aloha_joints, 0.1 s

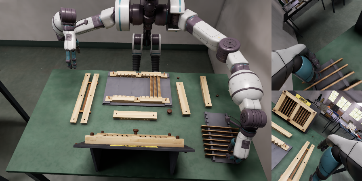R joints 32 70 37 134 77 -100 30, 502 -460 279, 0 -1 -100, 100 0 0, 119, tips 21 -14 152, 30 130 154, 6 130 155. L joints 123 35 -102 40 99 -61 0, 995 435 76, -24 2 -97, -97 7 24, 9, tips 22 -44 153, 34 -73 155, 9 -72 155. Torso joints 376. Base. Camera 1409 -53 1055, -64 -2 -76, -3 100 0
[2.154, 0.612, -1.778, 0.697, 1.734, -1.064, -0.002, 0.07, 0.022, -0.044, 0.153, 0.034, -0.073, 0.155, 0.009, -0.072, 0.155, 0.552, 1.221, 0.653, 2.331, 1.348, -1.748, 0.524, 1.00, 0.021, -0.014, 0.152, 0.030, 0.130, 0.154, 0.006, 0.130, 0.155, 0.376, 0.000, 0.000, 0.000]

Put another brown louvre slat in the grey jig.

[2.121, 0.611, -1.772, 0.700, 1.711, -1.020, 0.013, 0.07, 0.021, -0.043, 0.153, 0.034, -0.072, 0.155, 0.009, -0.072, 0.155, 0.552, 1.220, 0.654, 2.330, 1.349, -1.748, 0.524, 1.00, 0.021, -0.013, 0.152, 0.030, 0.130, 0.154, 0.006, 0.130, 0.155, 0.376, 0.000, 0.000, 0.000]
